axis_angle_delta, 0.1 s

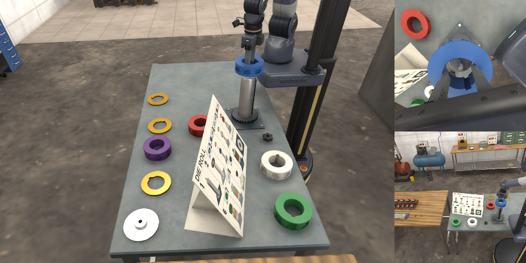R 260 250 311, 0 0 -100, -51 -86 0, 45. Base. Camera 495 1277 815, 0 -76 -65, -100 3 -4

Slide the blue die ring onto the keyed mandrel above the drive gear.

position: 0.0 0.0 -1.7; gripper: 6.6
base: 0.0 0.0 0.0
